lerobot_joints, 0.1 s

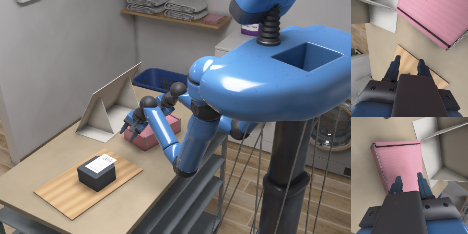R joints -29 22 100 -5 -84 -73, 615 53 142, 59 22 -78, 78 11 62, 40. L joints -7 15 108 -17 -95 -64, 599 217 113, 48 23 -85, -77 -35 -53, 46. Torso joints 717. Base. Camera -755 1046 1169, 66 -54 -52, -64 -77 -1
{"right_j1.pos": -28.6, "right_j2.pos": 22.2, "right_j3.pos": 100.1, "right_j4.pos": -5.1, "right_j5.pos": -83.8, "right_j6.pos": -73.0, "right_grip.pos": 43, "left_j1.pos": -7.0, "left_j2.pos": 14.8, "left_j3.pos": 108.4, "left_j4.pos": -16.8, "left_j5.pos": -95.0, "left_j6.pos": -63.9, "left_grip.pos": 49, "t1.pos": 716.7, "forward.pos": 0.0, "left.pos": 0.0, "turn_left.pos": 0.0}

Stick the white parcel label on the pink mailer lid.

{"right_j1.pos": -26.3, "right_j2.pos": 28.7, "right_j3.pos": 93.3, "right_j4.pos": -4.8, "right_j5.pos": -87.1, "right_j6.pos": -66.6, "right_grip.pos": 35, "left_j1.pos": -11.3, "left_j2.pos": 8.7, "left_j3.pos": 111.4, "left_j4.pos": -30.7, "left_j5.pos": -89.3, "left_j6.pos": -53.9, "left_grip.pos": 49, "t1.pos": 716.8, "forward.pos": -0.2, "left.pos": 0.1, "turn_left.pos": 0.0}
